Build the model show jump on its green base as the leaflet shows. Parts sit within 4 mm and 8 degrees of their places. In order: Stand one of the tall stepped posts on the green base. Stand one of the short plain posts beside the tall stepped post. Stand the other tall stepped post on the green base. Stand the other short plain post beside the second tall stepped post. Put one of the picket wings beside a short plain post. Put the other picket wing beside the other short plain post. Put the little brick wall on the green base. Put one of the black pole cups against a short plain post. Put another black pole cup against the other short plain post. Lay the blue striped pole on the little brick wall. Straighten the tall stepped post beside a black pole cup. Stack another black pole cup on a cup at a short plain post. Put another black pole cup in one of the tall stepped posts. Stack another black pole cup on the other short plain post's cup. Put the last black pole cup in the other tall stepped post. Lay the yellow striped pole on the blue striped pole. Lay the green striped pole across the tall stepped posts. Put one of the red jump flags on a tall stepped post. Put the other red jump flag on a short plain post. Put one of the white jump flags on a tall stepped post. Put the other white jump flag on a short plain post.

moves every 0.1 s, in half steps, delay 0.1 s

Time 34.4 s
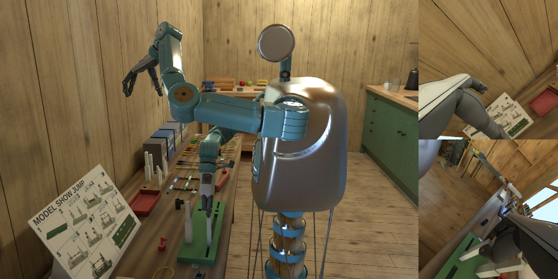C518 R500649497499600499485499401001t516536624i516559625m507545563e514605592 L443549533500600500599500486096t515512623i521394624m504394625e483548477

R500512500
R500512500
R500512500
R500508500
hold
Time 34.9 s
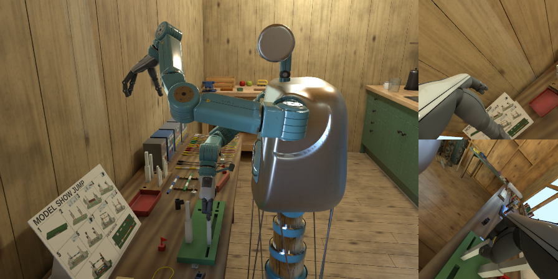C518 R500652497499600499485499401001t516536624i516559625m507545563e514606592 L443549533500600500599500486096t515512623i521394624m504394625e483548477

hold
Rt501509497i501491497
Rt500502500i500498500
Rt500499500i500501500
Rt500499500i500502500
Rt500498500i500502500
Rt500498500i500502500
Rt500494500i500504500m500499503
Rt500494500m500498504
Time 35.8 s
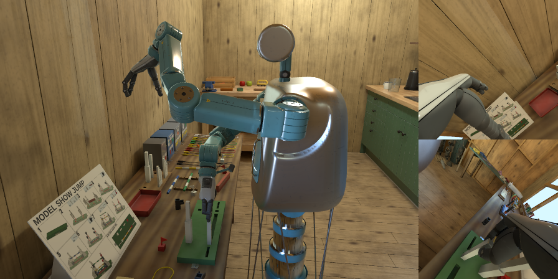C518 R500652497499600499485499401006t515533624i516563625m507545563e515606592 L443549533500600500599500486096t515512623i521394624m504394625e483548477

Ri499503500m500499508
Rm500499507
Rm500500505
hold
Rm500500502
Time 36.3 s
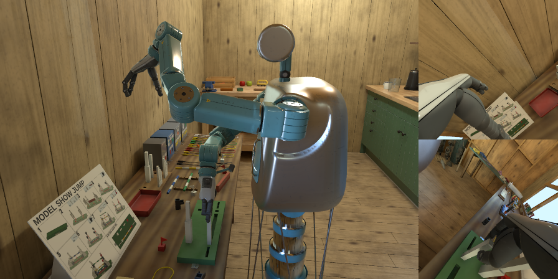C518 R500652497499600499485499401012t515528624i515567625m507543572e515606592 L443548533500600500599500486096t515512623i521394624m504394625e483548477

hold
R500494500m499501502
R500480500
R500464500
R500446500
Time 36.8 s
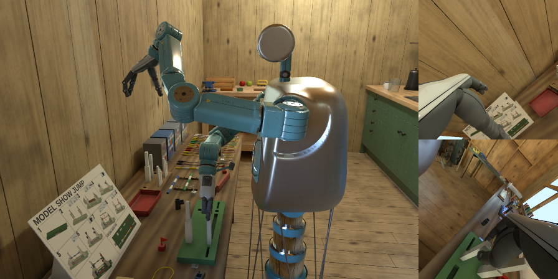C518 R500649497499600499485499401013t515527624i515567625m506544574e514606592 L443549533500600500599500486096t515512623i521394624m504394625e483548477

R500438500e479468502
R500446500
R500464500
R500482500
hold
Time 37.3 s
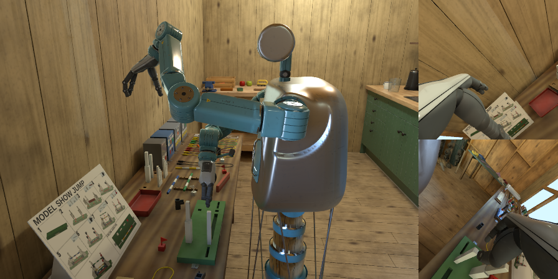C518 R500637497499600499485499401013t515527624i515567625m506544574e510600592 L443549533500600500599500486096t515512623i521394624m504394625e483547477

hold
hold
hold
B500498500
B500488500
B500473500
